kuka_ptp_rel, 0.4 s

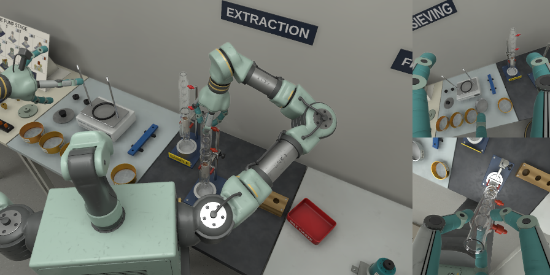R joints 106 56 -73 117 -107 126 -25, 389 -232 437, 1 20 -98, -65 -74 -15, 30, tips 0 -22 146, 20 12 146, -20 12 146. L joints 92 56 -34 132 -124 101 -67, 442 181 596, 73 -52 -45, -49 -85 18, 142, tips 0 82 147, 71 -41 147, -71 -41 147. Torso joints 438. Base. Camera -303 -166 1177, 65 -6 -76, -8 -100 1

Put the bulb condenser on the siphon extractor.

R: PTP_REL {A1 -2.60, A2 0.85, A3 0.03, A4 1.87, A5 -0.57, A6 -2.37, A7 1.43}
R: GRIP(15.4)
